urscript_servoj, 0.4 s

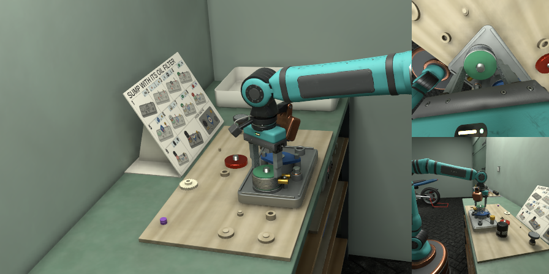R joints 15 -4 104 0 80 112, 597 -141 100, 0 0 -100, 80 -60 0, 70. Camera 385 1150 788, 25 -88 -41, -97 -23 -10
servoj([0.2568, -0.0689, 1.8149, -0.0003, 1.3953, 1.9540])
rq_move(93)

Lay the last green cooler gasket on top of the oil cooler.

servoj([0.2528, -0.0672, 1.8169, -0.0084, 1.3940, 1.9595])
rq_move(70)
